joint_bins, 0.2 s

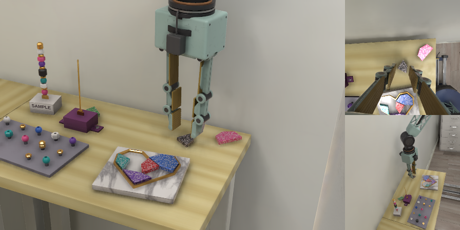R joints -37 54 84 0 43 49, 742 545 52, -1 0 -100, -20 -98 1, 44. Torso joints 154. Camera -129 234 560, 82 32 -47, 38 -92 3

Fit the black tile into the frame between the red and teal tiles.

128 128 128 128 128 128 63 128
